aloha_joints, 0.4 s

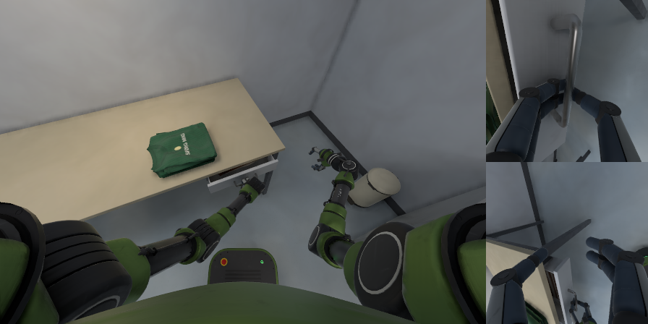R joints 32 11 80 -115 56 -74, 629 -395 847, 46 18 -87, -81 -32 -50, 58, tips 0 -38 145, 12 37 147, -12 37 146. L joints -38 15 59 -10 -69 64, 552 -11 713, 71 29 -64, -59 -25 -77, 0, tips 0 5 141, 12 0 142, -12 0 142. Torso joints 655. Base. Head 0 57. Camera 104 -2 1647, 54 0 -84, 0 -100 0
[-0.669, 0.258, 1.025, -0.167, -1.197, 1.119, 0.00, 0.000, 0.005, 0.141, 0.012, 0.000, 0.142, -0.012, 0.000, 0.142, 0.551, 0.194, 1.401, -2.014, 0.982, -1.297, 0.46, 0.000, -0.038, 0.145, 0.012, 0.037, 0.147, -0.012, 0.037, 0.146, 0.655, 0.000, 0.000, 0.000, 0.001, 1.002]

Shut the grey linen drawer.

[-0.638, 0.285, 0.996, -0.162, -1.189, 1.087, 0.00, 0.000, -0.016, 0.128, 0.012, 0.012, 0.135, -0.012, 0.012, 0.135, 0.551, 0.193, 1.402, -2.013, 0.982, -1.298, 0.46, 0.000, -0.038, 0.145, 0.012, 0.037, 0.147, -0.012, 0.037, 0.146, 0.656, 0.000, 0.000, 0.000, -0.001, 1.003]
